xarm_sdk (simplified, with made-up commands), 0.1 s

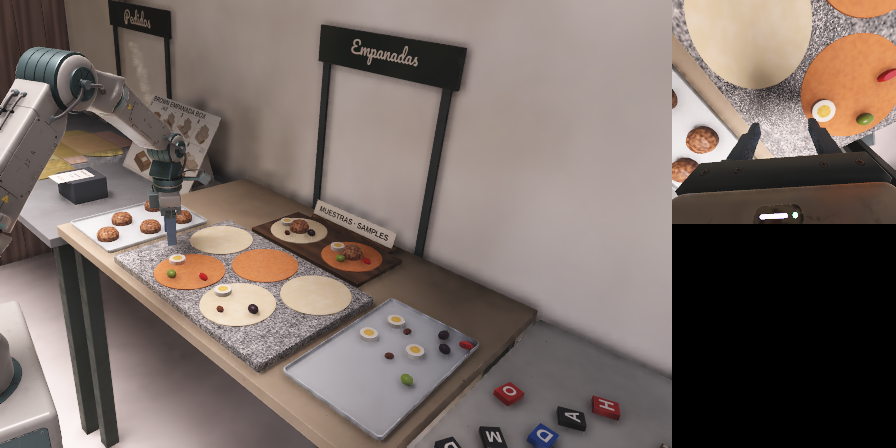R 519 341 889, -1 -1 -100, -26 -96 1, 68. Base. Camera 110 -804 1489, 58 70 -42, 80 -60 9
arm.set_servo_cartesian([519.4, 340.6, 888.5, 179.3, 0.2, -15.2])
arm.set_gripper_position(527)
base.move(0.0, 0.0, 0.0)

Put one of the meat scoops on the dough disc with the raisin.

arm.set_servo_cartesian([521.3, 396.1, 888.3, 179.5, -0.1, -19.7])
